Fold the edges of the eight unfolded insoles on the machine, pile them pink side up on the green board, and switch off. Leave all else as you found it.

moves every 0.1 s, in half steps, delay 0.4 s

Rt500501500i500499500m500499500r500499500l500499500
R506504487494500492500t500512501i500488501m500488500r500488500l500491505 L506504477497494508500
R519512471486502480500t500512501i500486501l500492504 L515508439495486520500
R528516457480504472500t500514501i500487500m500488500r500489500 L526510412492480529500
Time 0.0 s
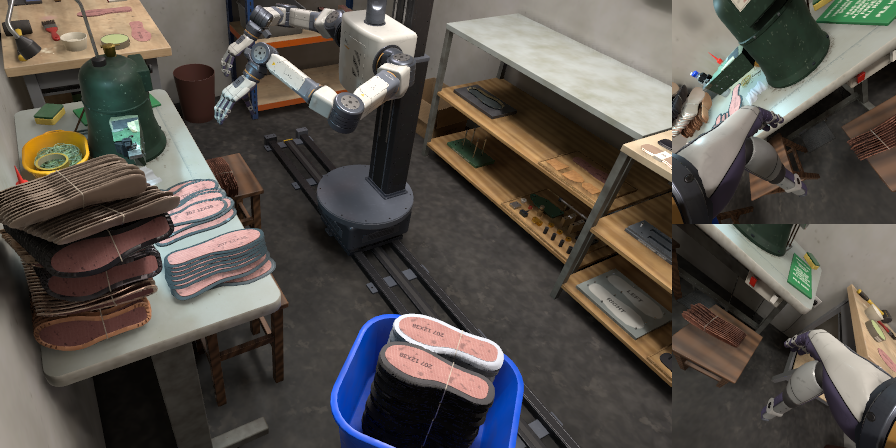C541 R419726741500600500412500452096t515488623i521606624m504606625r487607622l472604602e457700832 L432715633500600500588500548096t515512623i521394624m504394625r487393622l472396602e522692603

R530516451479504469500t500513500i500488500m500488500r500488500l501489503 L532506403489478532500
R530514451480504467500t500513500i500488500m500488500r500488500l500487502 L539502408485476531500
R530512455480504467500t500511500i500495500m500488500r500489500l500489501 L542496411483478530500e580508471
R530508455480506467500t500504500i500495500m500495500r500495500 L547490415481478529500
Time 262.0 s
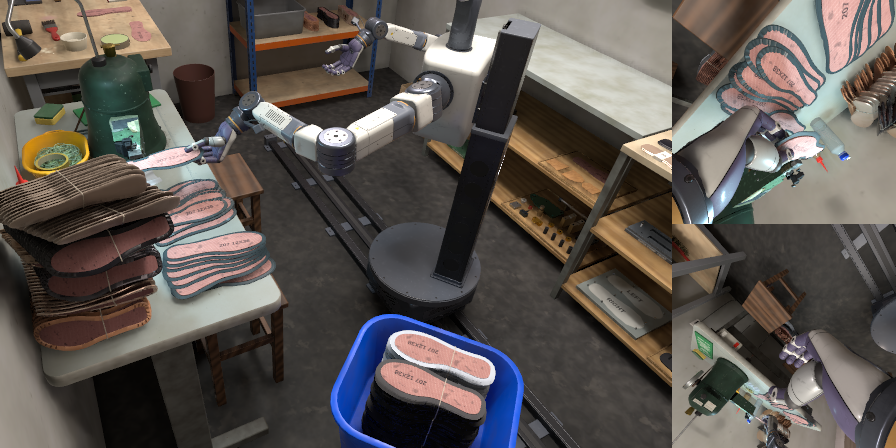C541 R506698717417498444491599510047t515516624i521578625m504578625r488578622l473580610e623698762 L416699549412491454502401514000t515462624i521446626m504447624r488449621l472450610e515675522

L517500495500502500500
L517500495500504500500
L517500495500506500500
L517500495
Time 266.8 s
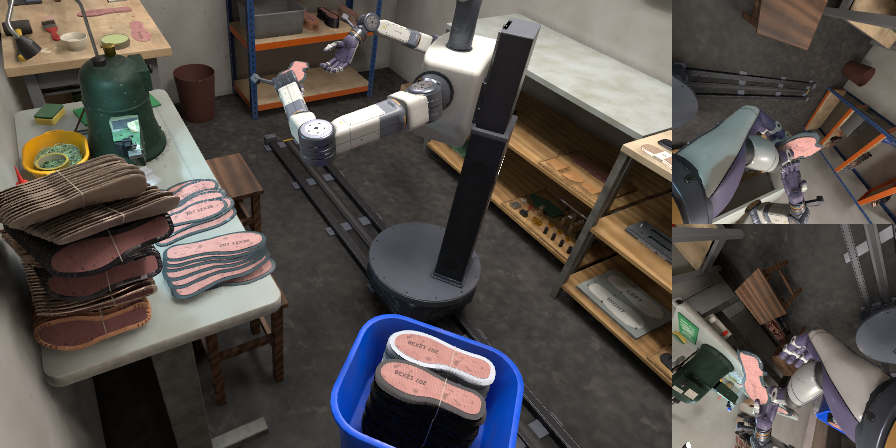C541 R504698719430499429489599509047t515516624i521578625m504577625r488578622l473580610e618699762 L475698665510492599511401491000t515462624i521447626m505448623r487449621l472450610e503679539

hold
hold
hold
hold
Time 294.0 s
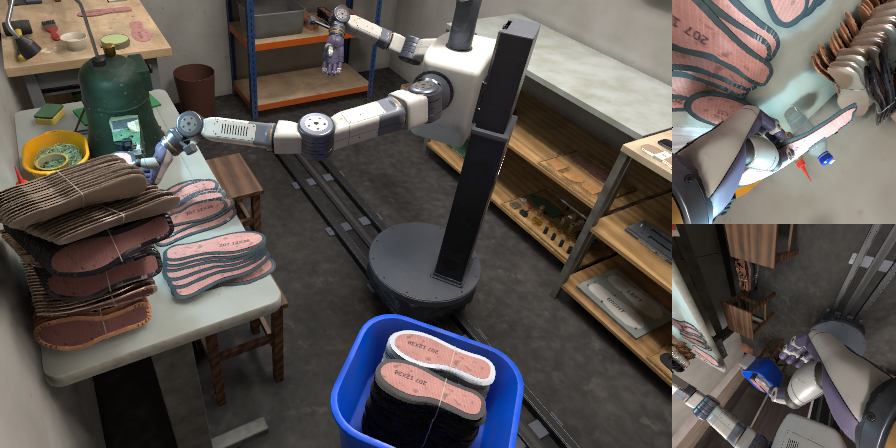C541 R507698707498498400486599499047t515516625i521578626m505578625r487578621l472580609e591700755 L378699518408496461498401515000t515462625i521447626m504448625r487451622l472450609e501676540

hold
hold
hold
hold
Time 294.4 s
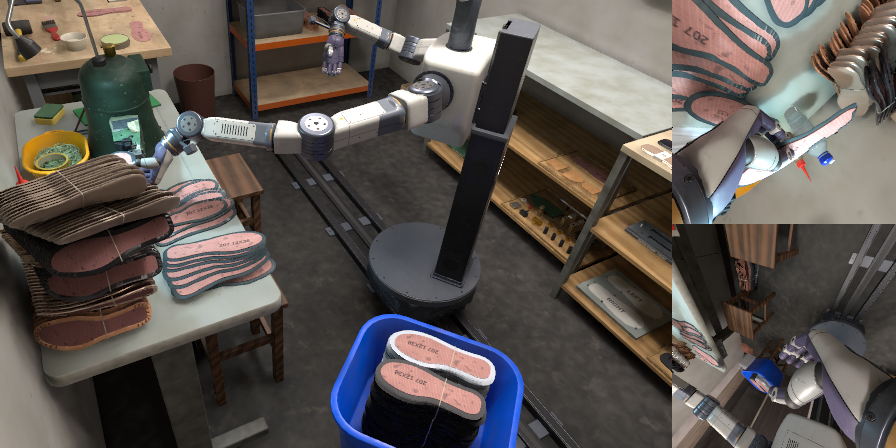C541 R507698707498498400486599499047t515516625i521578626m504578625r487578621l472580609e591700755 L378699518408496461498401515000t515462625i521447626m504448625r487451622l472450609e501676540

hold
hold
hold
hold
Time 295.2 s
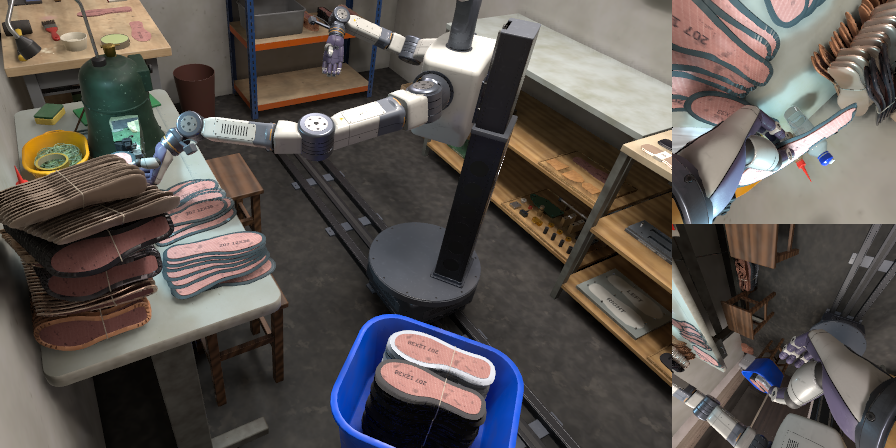C541 R507698707498498400486599499047t515516625i521578626m504578625r487578621l472580609e591700755 L378699518408496461498401515000t515462625i521447626m504448625r487451622l472450609e501676540

hold
hold
hold
hold
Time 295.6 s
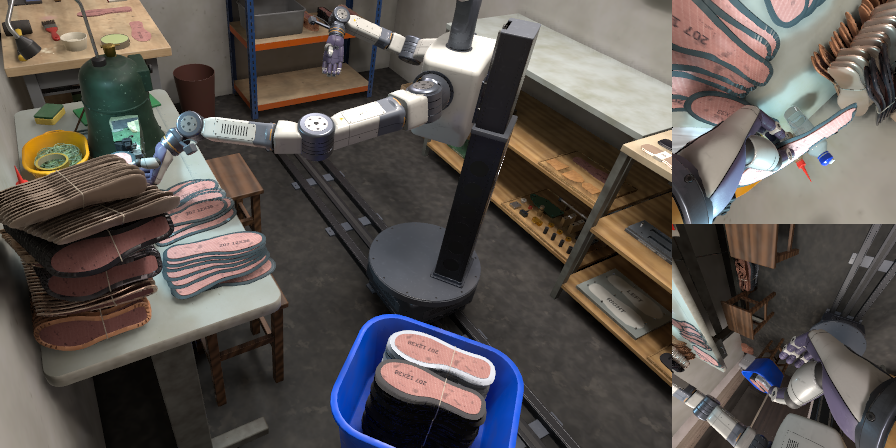C541 R507698707498498400486599499047t515516625i521578626m504578625r487578621l472580609e591700755 L378699518408496461498401515000t515462625i521447626m504448625r487451622l472450609e501676540

hold
hold
hold
hold
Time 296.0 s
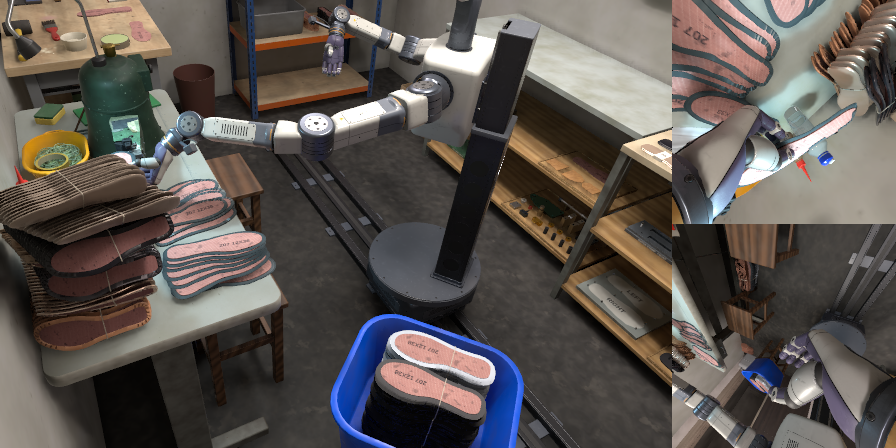C541 R507698707498498400486599499047t515516625i521578626m505578625r487578621l472580609e591700755 L378699518408496461498401515000t515462625i521447626m504448625r487451622l472450609e501676540

hold
hold
hold
hold
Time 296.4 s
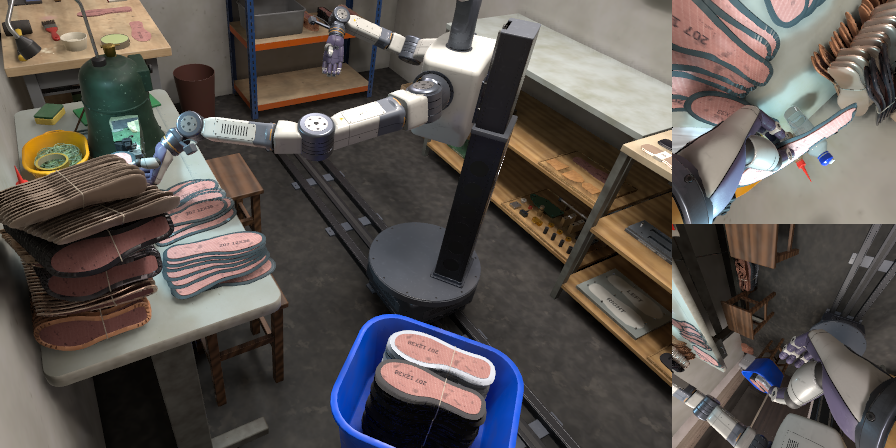C541 R507698707498498400486599499047t515516625i521578626m505578625r487578621l472580609e591700755 L378699518408496461498401515000t515462625i521447626m504448625r487451622l472450609e501676540

L502502507502494501500
L505502515502488501500
L507502522500484500500
L507500522500484500500t499488496i499509496
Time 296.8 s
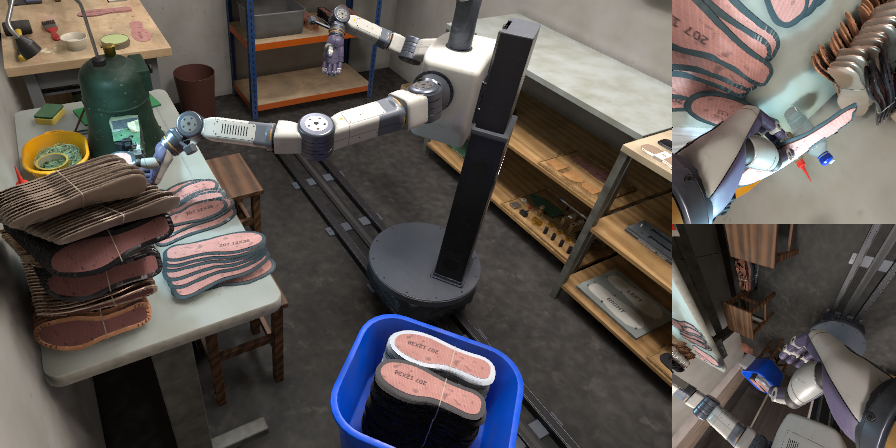C541 R507698707498498400486599499047t515516625i521578626m505578625r487578621l472580609e591700755 L378699518408496461498401515000t515462625i521447626m504448625r487451622l472450609e501676540

L509500522500482500500
L510500520500482500500
L506500513
L502500507
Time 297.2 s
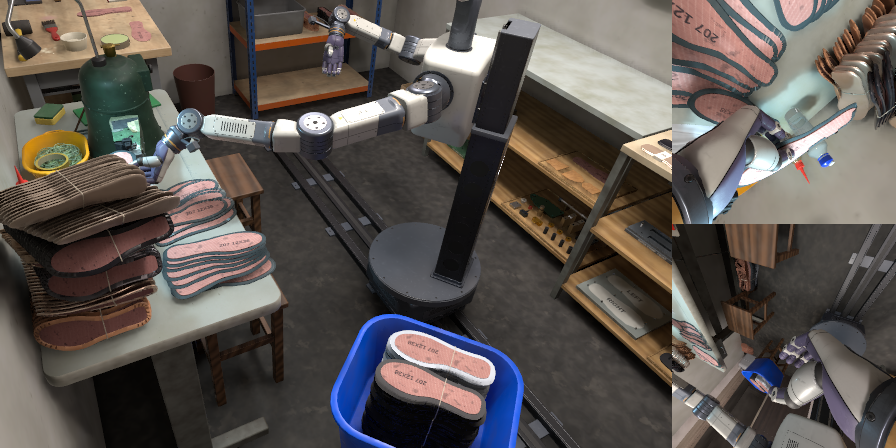C541 R507698707498498400486599499047t515516625i521578626m505578625r487578621l472580609e591700755 L380699520411496455497401514000t516462625i521447626m504448625r487451622l472450609e501676542

hold
hold
L500500500
hold
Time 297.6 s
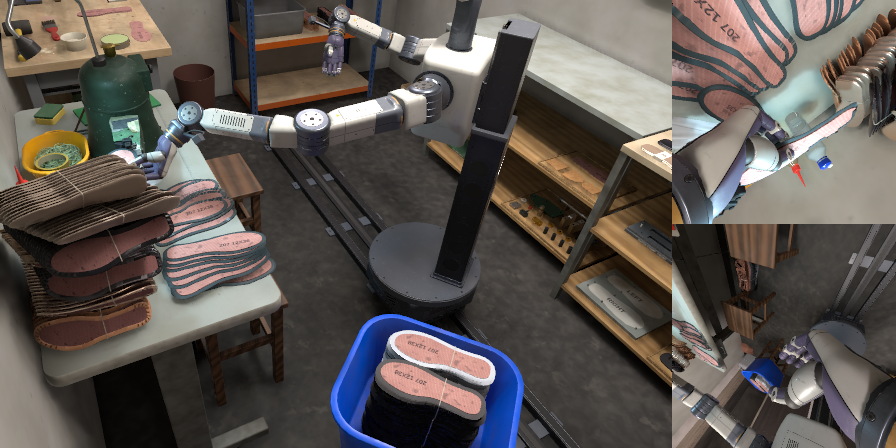C541 R507698707498498400486599499047t515516625i521578626m505578625r487578621l472580609e591700755 L381699523416496446496401514000t515462625i521447625m504448625r487451622l472450609e499676546

hold
hold
hold
hold
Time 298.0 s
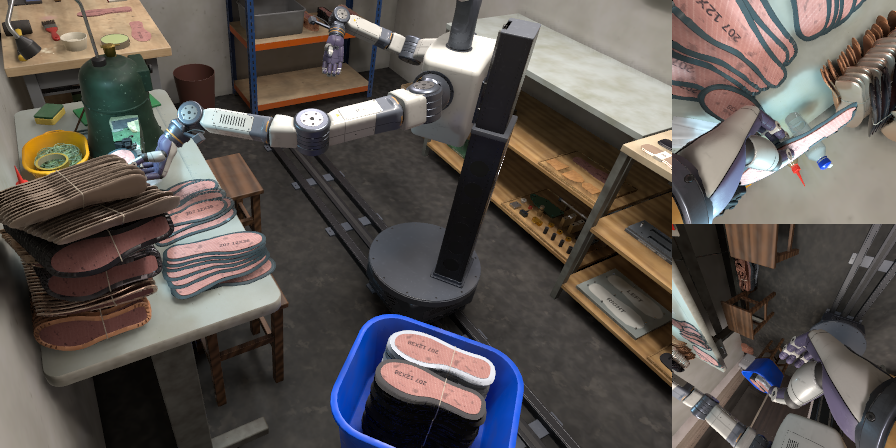C541 R507698707498498400486599499047t515516625i521578626m505578625r487578621l472580609e591700755 L381699523416496446496401514000t515462625i521447625m504448625r487451622l472450609e499676546

hold
hold
hold
hold
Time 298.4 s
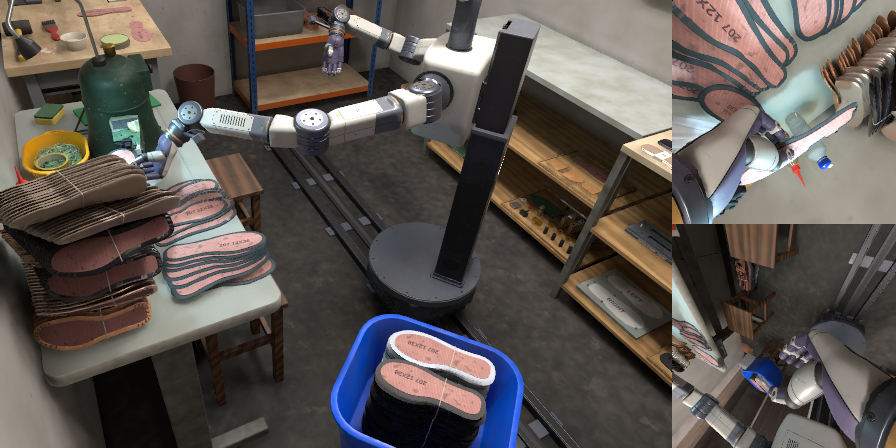C541 R507698707498498400486599499047t515516625i521578626m505578625r487578621l472580609e591700755 L381699523416496446496401514000t515462625i521447625m504448625r487451622l472450609e499676546

hold
hold
hold
hold
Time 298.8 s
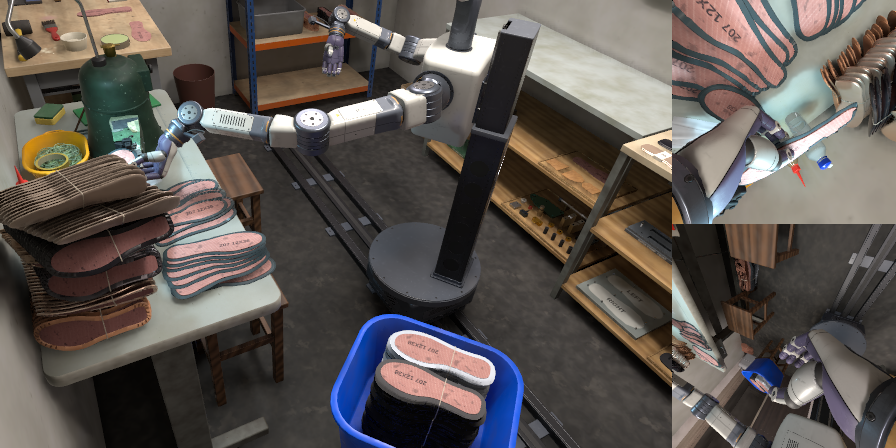C541 R507698707498498400486599499047t515516625i521578626m504578625r487578621l472580609e591700755 L381699523416496446496401514000t515462625i521447625m504448625r487451622l472450609e499676546

hold
hold
hold
hold
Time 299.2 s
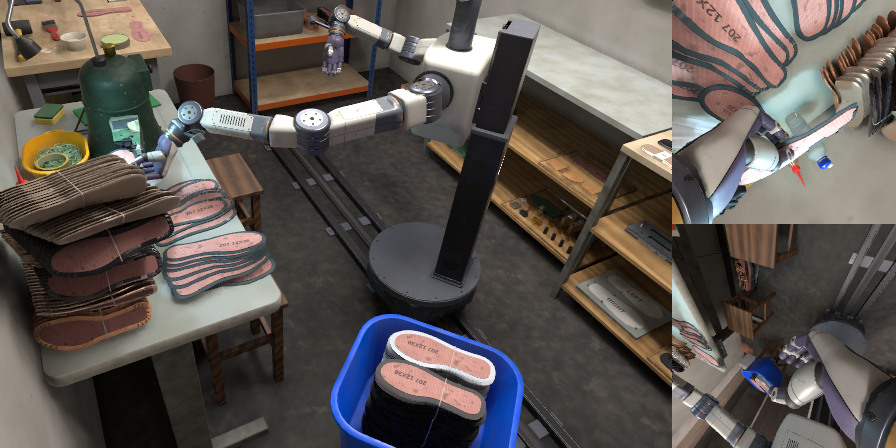C541 R507698707498498400486599499047t515516625i521578626m505578625r487578621l472580609e591700755 L381699523416496446496401514000t515462625i521447625m504448625r487451622l472450609e499676546

hold
hold
L504500501
L509500505
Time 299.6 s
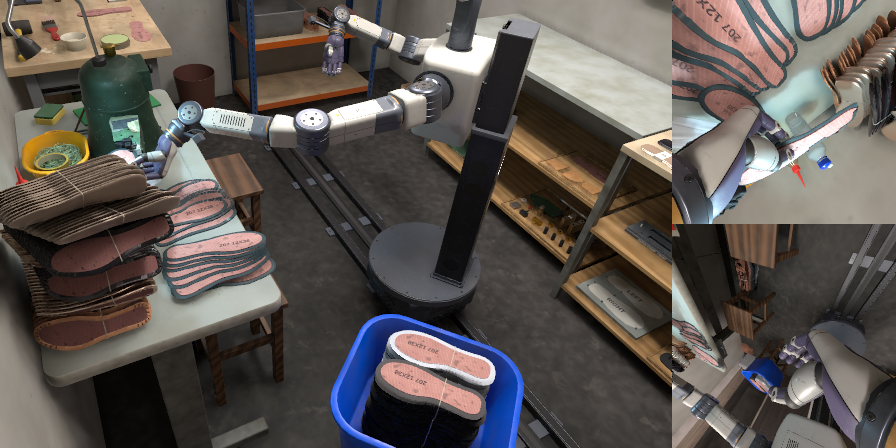C541 R507698707498498400486599499047t515516625i521578626m505578625r487578621l472580609e591700755 L381699523416496446496401514000t515462625i521447625m504448625r487451622l472450609e499676546

L514500503
L515500499
L511500493500504500500
L505500491500512500500
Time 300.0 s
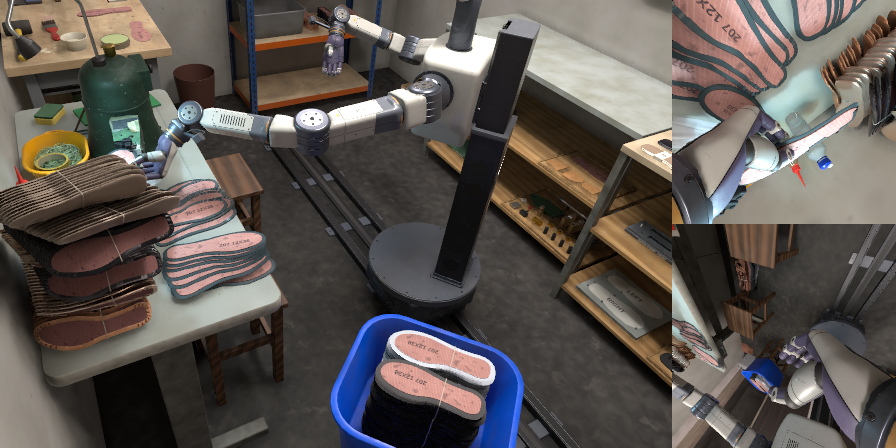C541 R507698707498498400486599499047t515516625i521578626m505578625r487578621l472580609e591700755 L382699524416496446496401514000t515462625i521447625m504448625r487451622l472450609e499676544

L501498492500520500500
L499498491500526500500
L493500491500528500500
L491502490500530500500
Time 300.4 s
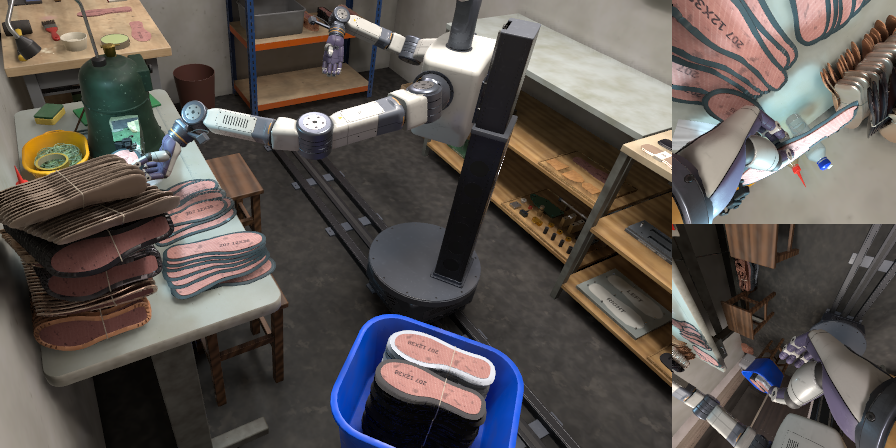C541 R507698707498498400486599499047t515516625i521578626m505578625r487578621l472580609e591700755 L384699523415496447496401514000t515462625i521447625m504448625r487451622l472450609e502676540

L491500495500530500500
L495500496500528500500
L498500499500524500500
L501500503500520500500
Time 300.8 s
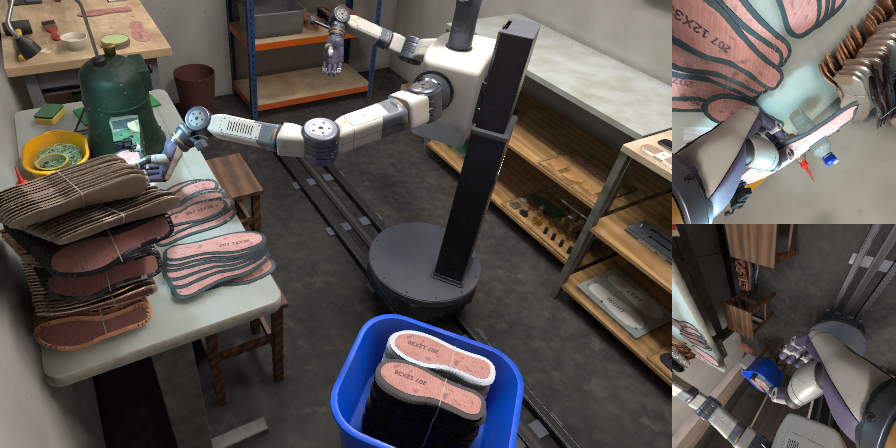C541 R507698707498498400486599499047t515516625i521578626m505578625r487578621l472580609e591700755 L383699522407496463499401515000t515462625i521447625m504448625r487451622l472450609e506676533

L502500505500520500500
L502500505500520500500
L504498506500518500500t501488496i499508497m500501500r500503499
L506500506500514500500
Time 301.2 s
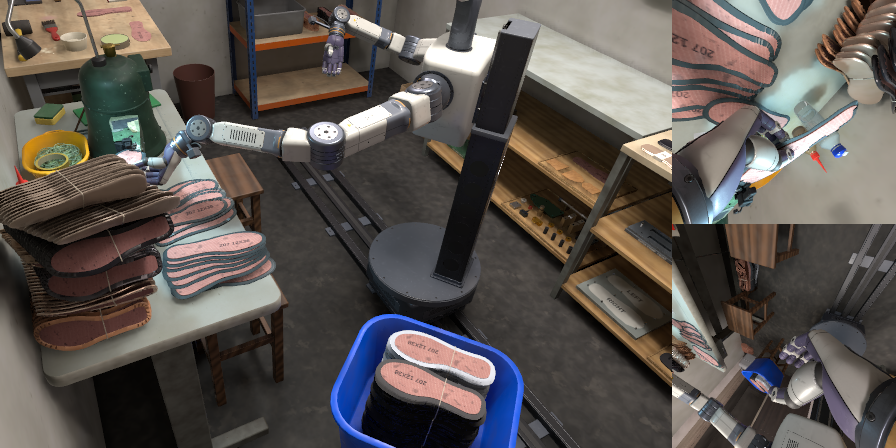C541 R507698707498498400486599499047t515516625i521578626m504578625r487578621l472580609e591700755 L382699522402496480501401515000t515462625i521447625m504448625r487451622l472450609e509676529

L509500510500512500500
L510500514500510500500
L511498512500508500500
L509500516500508500500
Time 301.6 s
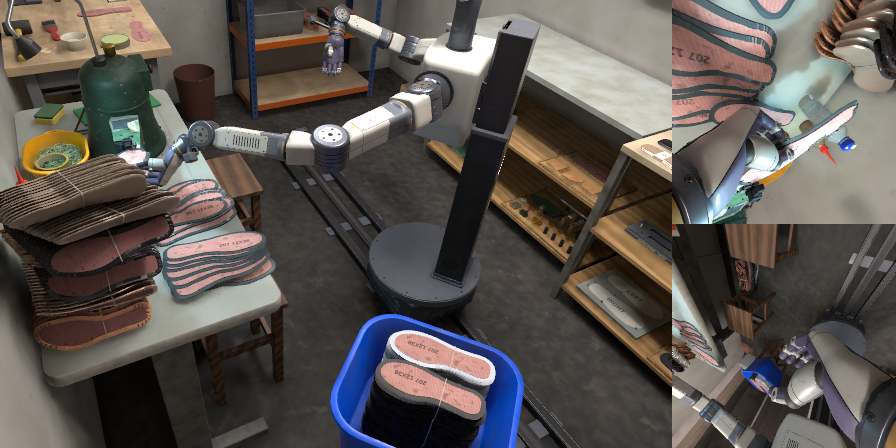C541 R507698707498498400486599499047t515516625i521578626m504578625r487578621l472580609e591700755 L383699524400496492503401514000t515462625i520447625m504448625r487451622l472450609e512676525

L508500513500510500500
L505498515500512500500
L504498512501514498500
L504500514500516500500
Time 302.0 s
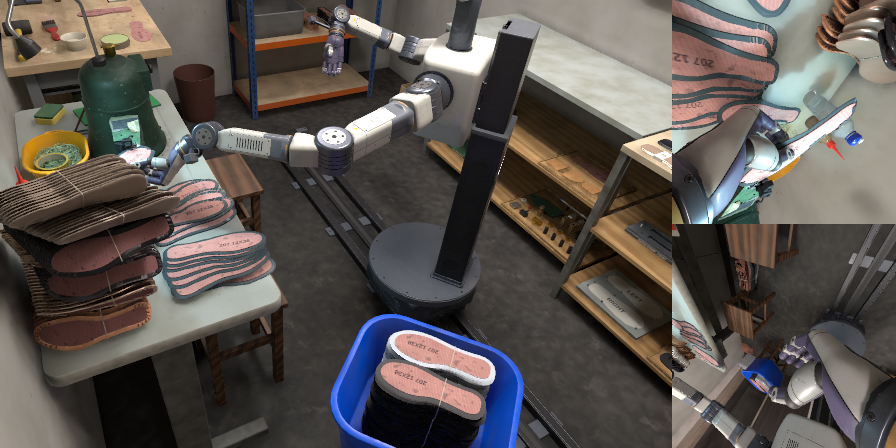C541 R507698707498498400486599499047t515516625i521578626m505578625r487578621l472580609e591700755 L384699526400496498504401514000t515462625i520447625m504448625r487452622l472450609e513676524

L504500512500518500500
L502500513500520500500
L502498511500522500500
L502498511500522500500
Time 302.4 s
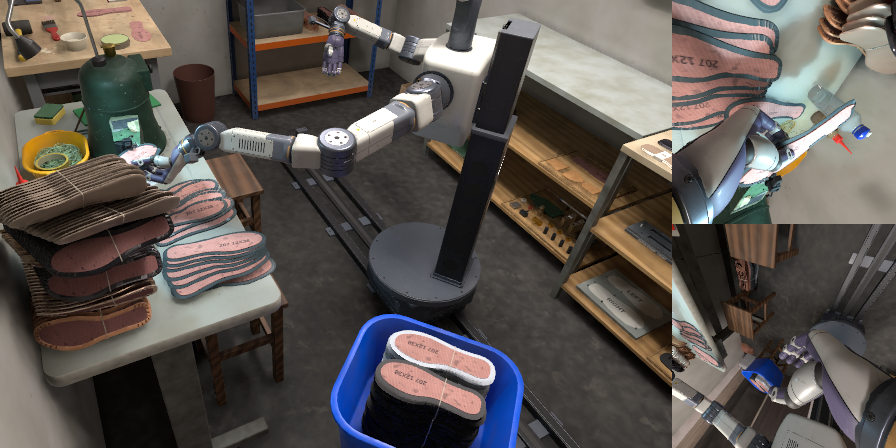C541 R507698707498498400486599499047t515516625i521578626m504578625r487578621l472580609e591700755 L386699529400496506505401514000t515462625i520447625m504448625r487452622l472450609e515675522

L505500510500520500500
L506500513500518500500t499488496i500508497m500502499
L508500513500514500500
L507500515500510500500
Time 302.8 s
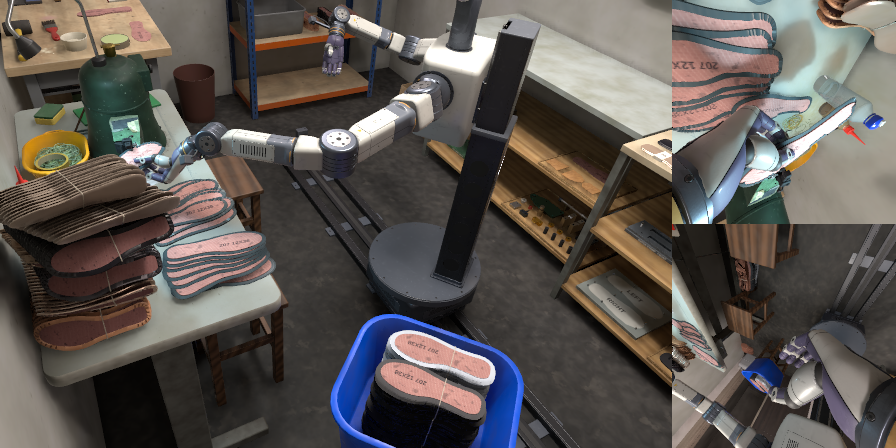C541 R507698707498498400486599499047t515516625i521578626m505578625r487578621l472580609e591700755 L386699532402496519507401513000t516462625i520447625m504448625r487452622l472450609e516675521

L509500516500510500500
L508500513500512500500
L510500514500512500500
L510500514500512500500
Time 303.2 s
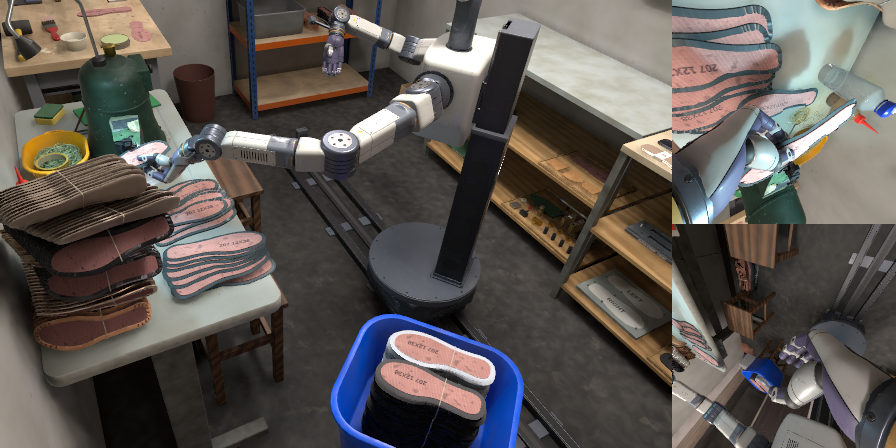C541 R507698707498498400486599499047t515516625i521578626m505578625r487578621l472580609e591700755 L388699535405496531508401512000t515462625i521447625m504448625r487452622l472450609e517676520

L512500515500512500500
L511498510500514500500
L512500513500514500500
L513500511500514500500
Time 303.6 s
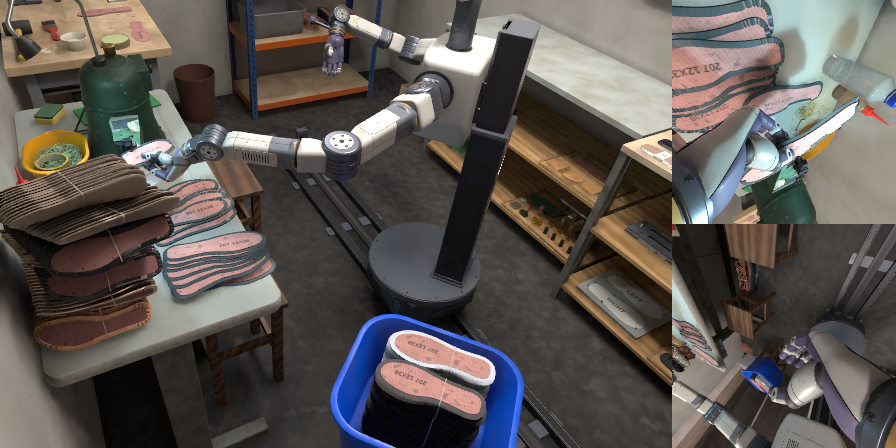C541 R507698707498498400486599499047t515516625i521578626m505578625r487578621l472580609e591700755 L389699538408496538509401512000t515462625i521447625m504448625r487452622l472450609e518676519

L514500513500512500500
L515498512500510500500
L516500510500510500500
L516500508500512500500
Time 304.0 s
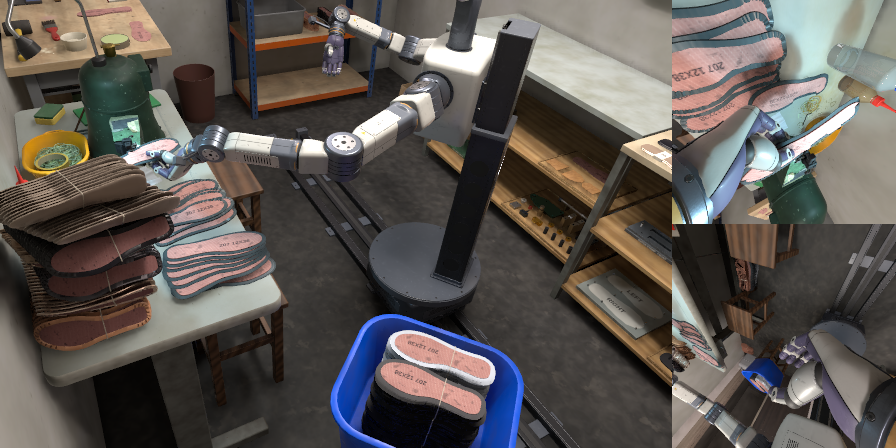C541 R507698707498498400486599499047t515516625i521578626m505578625r487578621l472580609e591700755 L391699540411496546510401511000t515462625i521447625m504448625r487451622l472450609e519676518

L516500508500514500500
L517500506500514500500
L518500504500514500500
L518500504500512500500
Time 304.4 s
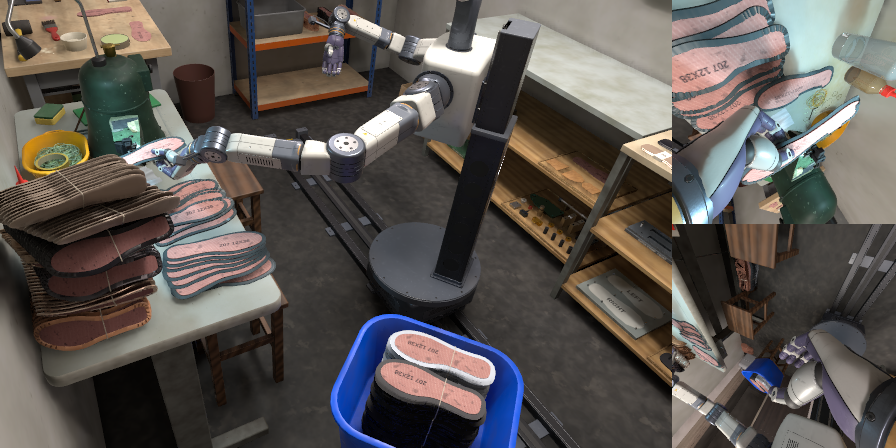C541 R507698707498498400486599499047t515516625i521578626m505578625r487578621l472580609e591700755 L395699543415496553511401510000t515462625i521447625m504448625r487452622l472450609e521676516

L518498504500512500500
L520500505501512498500
L520500503500510500500
L520500503500510500500t498488496i500507498r501503498
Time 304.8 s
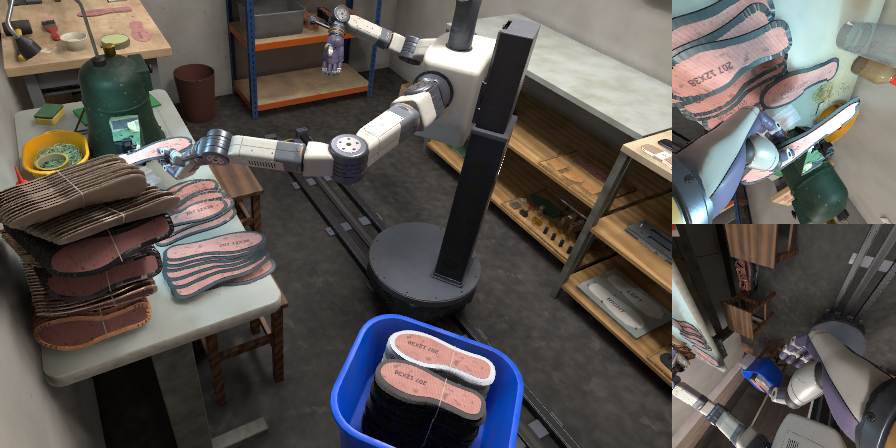C541 R507698707498498400486599499047t515516625i521578626m505578625r487578621l472580609e591700755 L398699544420496560512401509000t515462625i521447625m504448625r487452622l472450609e522675515

L521498501500508500500
L520502503501508498500
L518500502
L520500505500504500500
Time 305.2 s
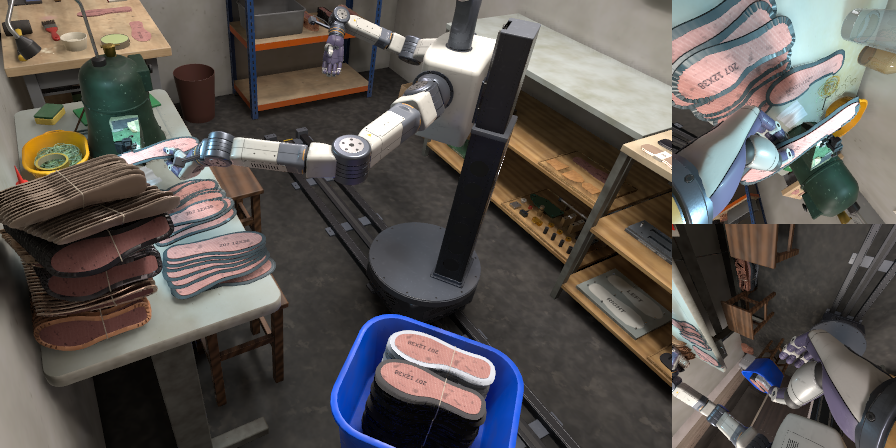C541 R507698707498498400486599499047t515516625i521578626m505578625r487578621l472580609e591700755 L401699546425496566512401508000t515462625i521447625m504448625r487452622l472450609e524675514

L520500505
L518502508
L511500506
hold
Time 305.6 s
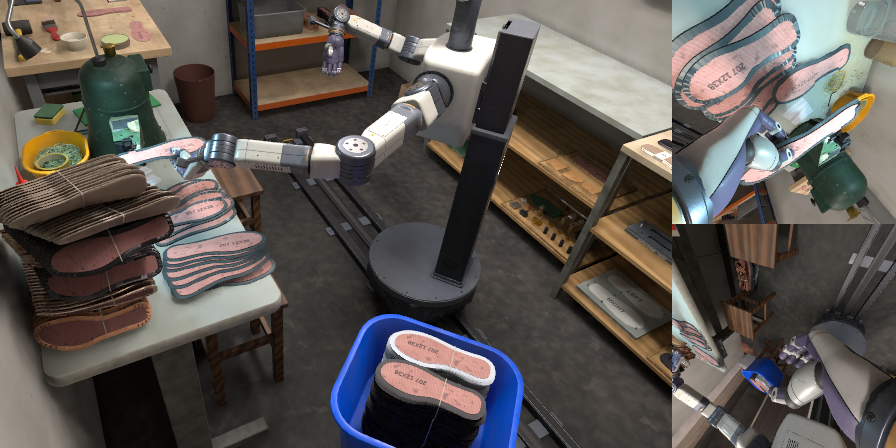C541 R507698707498498400486599499047t515516625i521578626m505578625r487578621l472580609e591700755 L405699546428496569512401507000t515462625i521447626m504448625r487452622l472450609e526674512

hold
hold
hold
L517500495
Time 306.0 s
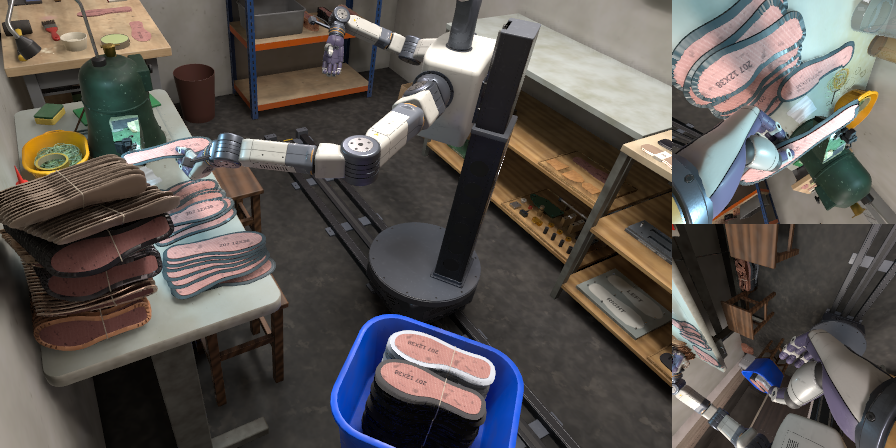C541 R507698707498498400486599499047t515516625i521578626m505578625r487578621l472580609e591700755 L409699547428496570513401508000t515462625i521447626m504448625r487452621l472450609e529672510

L537498492502498501500
R503500499 L556496492
L564492499
R503500499 L571492510
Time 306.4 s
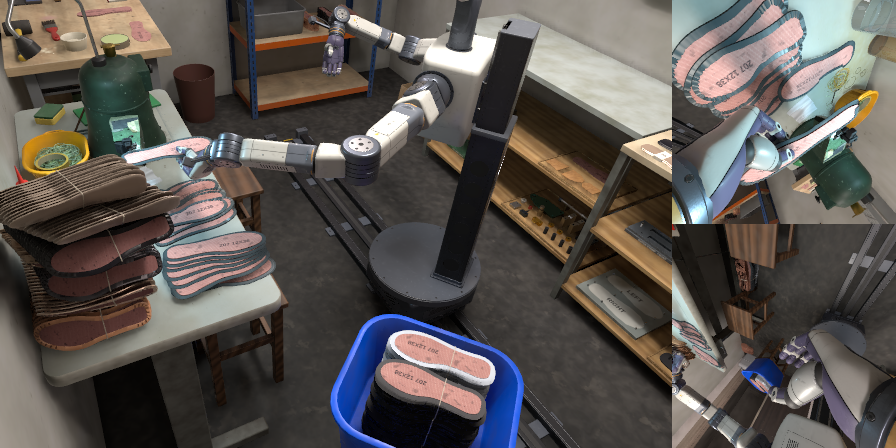C541 R507698707498498400486599499047t515516625i521578626m504578625r487578621l472580609e591700755 L409699547429496570513401508000t515462625i521447626m504448625r487452621l472450609e529672510

L576490520e562460475
R503500499 L579490530500504500500e558464480
L577490542500510500500
L573496564500522500500
